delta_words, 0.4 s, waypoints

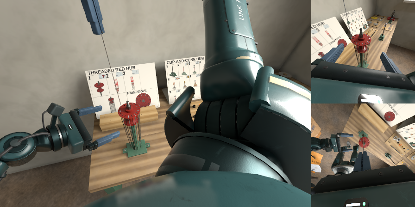R -147 92 380, 3 100 -1, 44 -1 90, 1. L -163 345 285, 67 34 66, 63 21 -75, 110. Base. Head -55 43. Camera 659, 0 68 73, 100 0 0

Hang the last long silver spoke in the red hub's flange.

R down 9 near 1 close 1 B500500500 E500500
